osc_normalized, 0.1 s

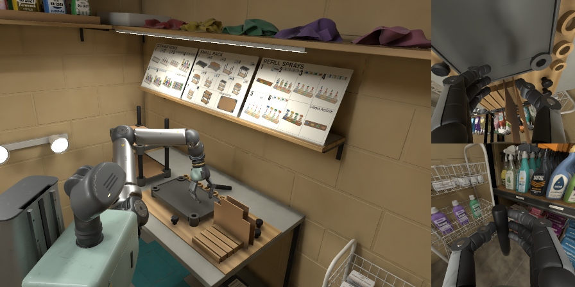R 711 -121 629, 98 6 -18, 6 -100 0, 18, tips 0 -20 144, 23 15 146, 0 15 146, -23 15 146. L 306 569 884, 22 -23 -95, 90 42 11, 44, tips 0 32 145, 23 -30 147, 0 -30 147, -23 -30 147. Base. Camera 380 -593 1619, -3 93 -37, 100 5 6

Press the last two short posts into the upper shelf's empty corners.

[0.004, 0.020, -0.008, 0.006, 0.003, 0.005, 0.95, 0.000, 0.000, 0.000, 0.000, 0.000, 0.000, 0.000, 0.000, 0.000, 0.000, 0.000, 0.000, 0.033, 0.111, -0.014, 0.068, 0.009, -0.175, 0.30, 0.000, 0.000, 0.000, 0.000, 0.000, 0.000, 0.000, 0.000, 0.000, 0.000, 0.000, 0.000, 0.000, 0.000, 0.000]
